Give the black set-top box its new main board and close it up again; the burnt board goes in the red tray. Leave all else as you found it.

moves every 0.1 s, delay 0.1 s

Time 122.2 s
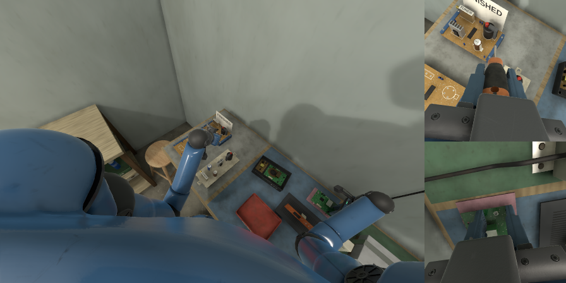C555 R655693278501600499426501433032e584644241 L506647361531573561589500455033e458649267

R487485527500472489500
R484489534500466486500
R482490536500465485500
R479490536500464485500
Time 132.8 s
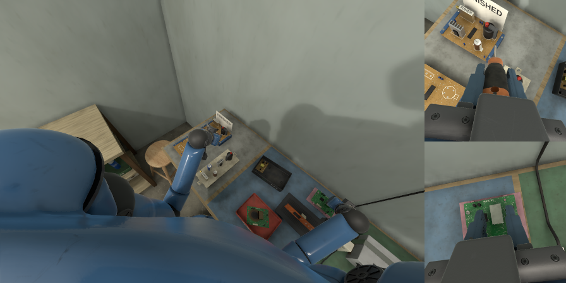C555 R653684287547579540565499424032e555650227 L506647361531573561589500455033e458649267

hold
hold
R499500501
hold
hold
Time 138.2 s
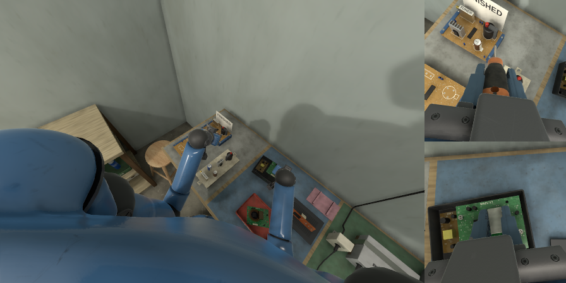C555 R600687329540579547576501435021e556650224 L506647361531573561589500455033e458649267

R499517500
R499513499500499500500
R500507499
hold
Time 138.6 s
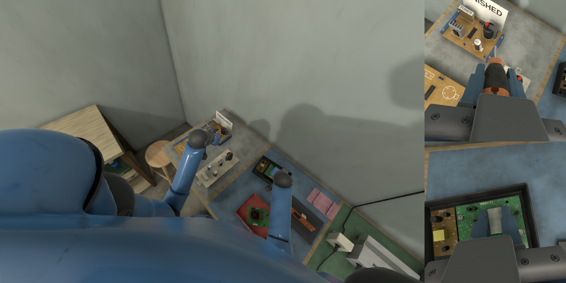C555 R600693328539579548577501436021e555650224 L506647361531573561589500455033e458649267

hold
R500502500
R500504500
R499504500
R499503500
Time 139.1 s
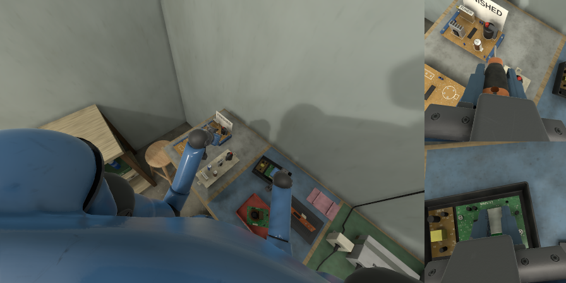C555 R600694329539579547577501436021e556650224 L506647361531573561589500455033e458649267

R500503500
R500502500
R500501500
hold
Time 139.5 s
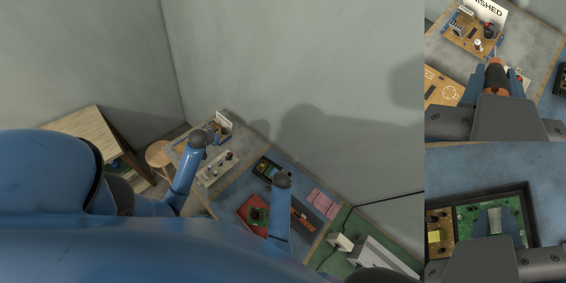C555 R600695329539579548577501436021e556650224 L506647361531573561589500455033e458649267

hold
R500501500499500501511
hold
hold
hold
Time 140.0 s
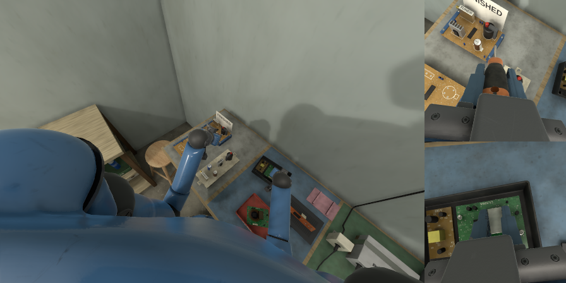C555 R600695329539579547577500436021e556650224 L506647361531573561589500455033e458649267

hold
hold
R499493498 L507500498499496499500
R497481496 L518501495495490498500
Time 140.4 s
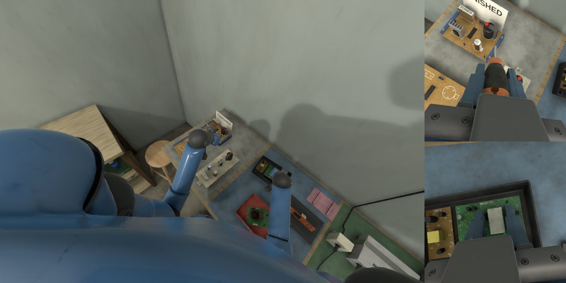C555 R600696329539579547577501436032e556650224 L506647361531573561589500455033e458649267

R496471490501500500485 L531503492491482497500
R499464482501500499500 L543504490488475495500
R502471473501501498500 L551504488487471494500
R504489464502500497500 L554504486486468493500
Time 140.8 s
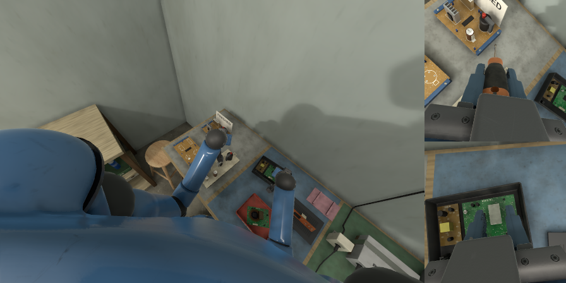C555 R599684324539579548577501436032e555649220 L519649358519579558598491480033e466648274

R505503464503500497500 L555504484485467492500
R504509472503500497500 L555504483484467492500
R502508483502500498500 L556504484484467492500
L557504485485467493500
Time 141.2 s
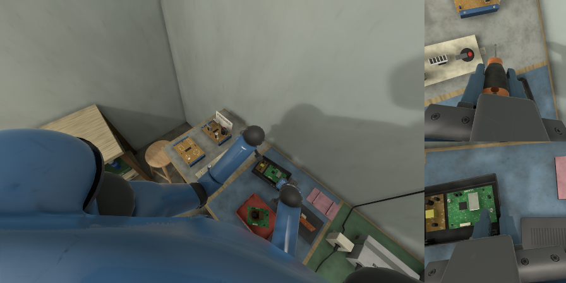C555 R600683310542575551577500436017e549647206 L544651352502590544593482532033e488639285

L557504485485467493500
L557504484485467492500
L556503484485468492500
L551503485487471493500
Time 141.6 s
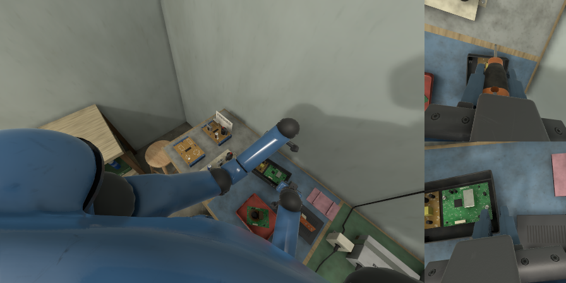C555 R600684308543575551577500436017e548646203 L569653345494598521562487577033e509623293

L543502488489476493500
L532502492492482494500
L520501495495489496500
L508500498498495498500
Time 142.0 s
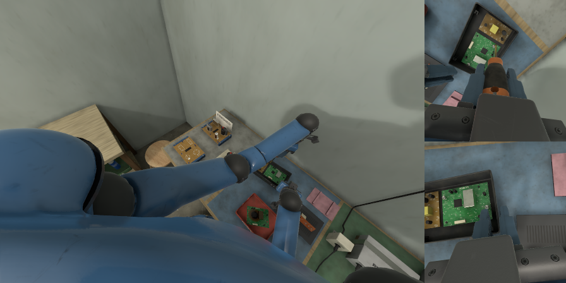C555 R600684308543575551577500436017e548646204 L588654340498600502529498596033e521606298

hold
L500500501
hold
hold
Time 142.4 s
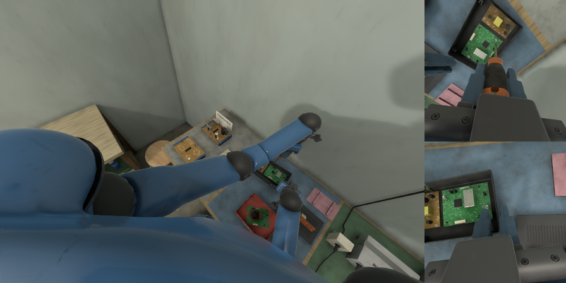C555 R600684308543575551577500436017e548646204 L591654339500600501525499597033e522604299

R503508502 L499507501
R505515505500501499500 L499513501499500500500
R504514505 L499515501
R502512503 L500512501
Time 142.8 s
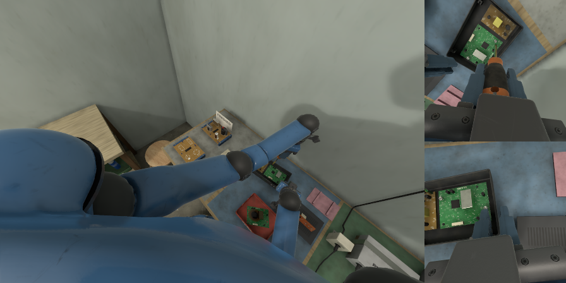C555 R602687310543574551576500435017e548647205 L590657339500600500525500597033e522604299

R501510501 L499507500
R500508500
R500504500
hold
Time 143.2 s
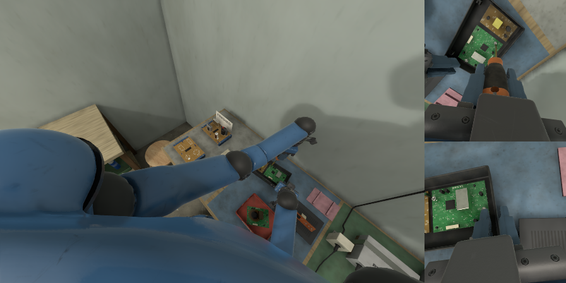C555 R602692310544574551576499435017e548647206 L590661340500600500525500597033e521604299

R500500500
R500500500501500500483
hold
hold
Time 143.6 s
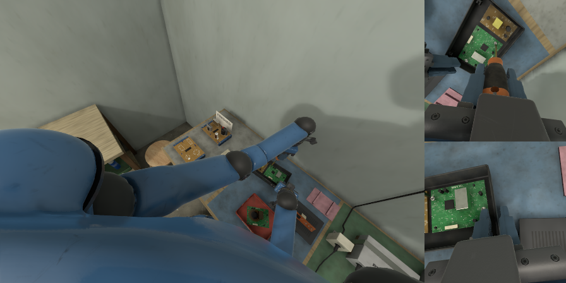C555 R602692310544574551576500435017e548647205 L590661340500600500525500597033e521604299

hold
hold
hold
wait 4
L500499501
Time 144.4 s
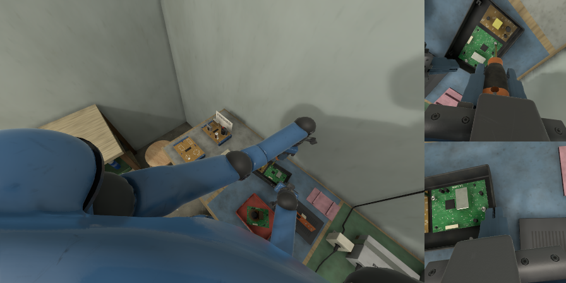C555 R602692310544574551576500435002e548647205 L590661340500600500525500597033e521604299

hold
hold
hold
L499502499
L500505499
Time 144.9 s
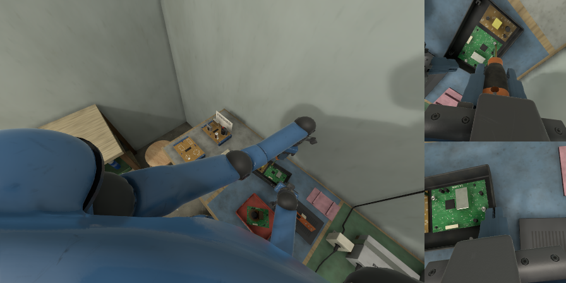C555 R602692310544574551576500435002e548647205 L590661340500600500525500597033e521604299

L500507499
L500507499500504500500
L499505499500524500500
L499504499501545499500
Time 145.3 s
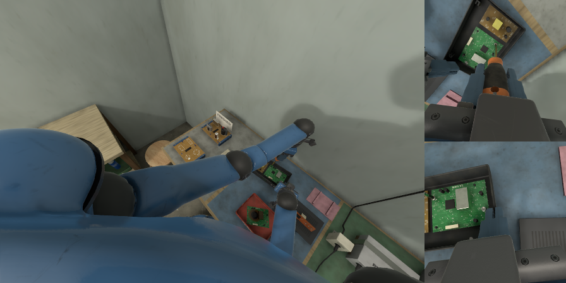C555 R602692311544574551576500435002e548647206 L590663340500600499532501595033e522604299

L499504499501554499500
L499504500500556500500
L499504500500556500500
L498504500501556500500
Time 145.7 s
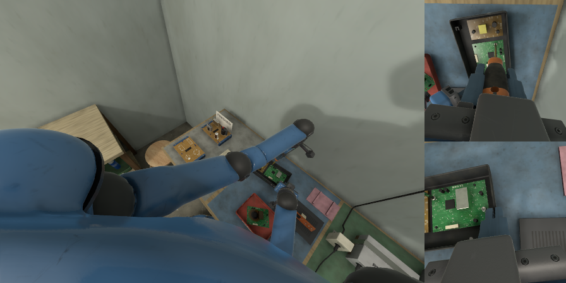C555 R603692311544574551576500435002e548647206 L590663339500600499591500542033e521605299

L498504500501556500500
L498504501500557500500
L498504501500557500500
L498504501501556500500
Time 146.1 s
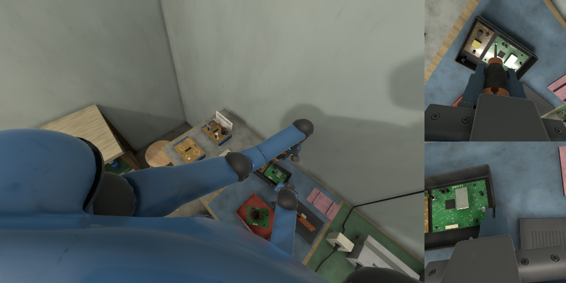C555 R603692311544574551576500435002e548647206 L590663339500600499591500459033e521606299

L499504501501556500500
L499504502501556500500
L499504502500556500500
L499504502500556500500
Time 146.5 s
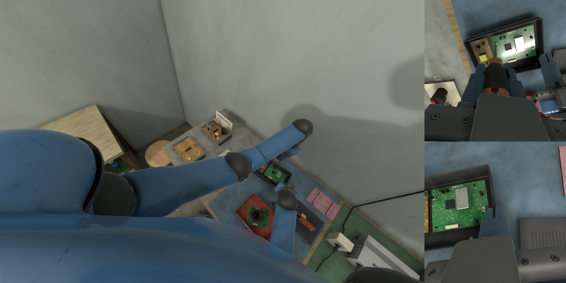C555 R603692311544574551576500435002e548647206 L589663340500600500529500404033e521606299

L500504502501557500500
L500504502501557499500
L500504502501556499500
L501504502501556500500
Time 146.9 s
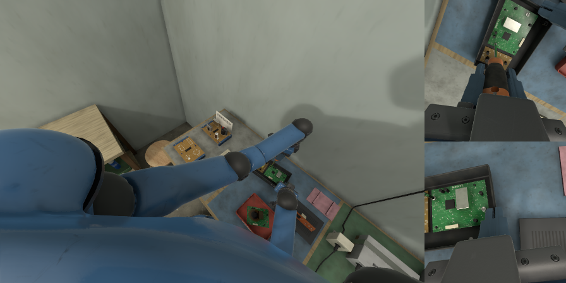C555 R603692311544574551576500435002e548647206 L589663340500600500446500416033e521606299

L501504502501556500500
L501504501501556500500
L501504501501556499500
L501503501500553499500
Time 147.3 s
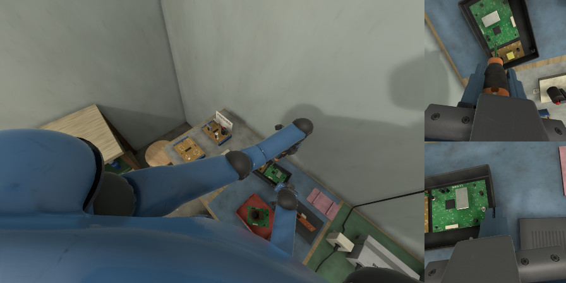C555 R603692311544574551576500435002e548647206 L590663340500600500401500485033e521605300

L501500501500533500500
L500496500501507500500
L499495500501478500500
L499497500500456500500
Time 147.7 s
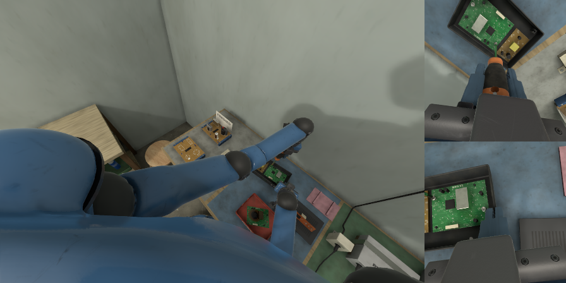C555 R602692310544574551576500435002e548647205 L590662340500600500400500509033e521605299

L499499500500446500500
L498499500500445500500
L498499499500445500500
L499500499500444500500
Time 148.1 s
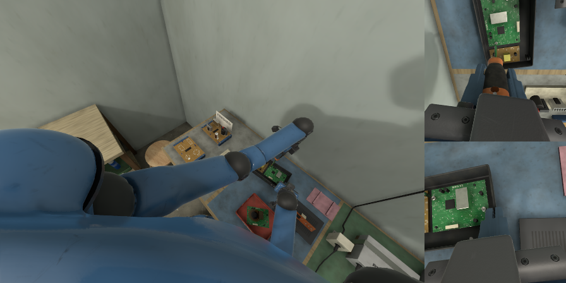C555 R602692310544574551576500435002e548647205 L589662340500600500420500440033e521606299

L499500498500444500500
L499499498500445500500
L500499499500445500500
L500500499500445500500
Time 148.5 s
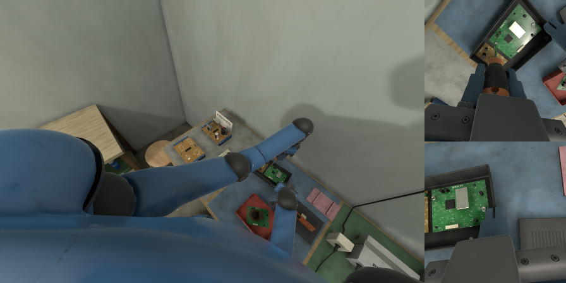C555 R602692310544574551576500435002e548647206 L589662340500600500503500400033e520606299

L500500498500445499500
L500500498500444499500
L501499499499444500500
L502499499499444500500
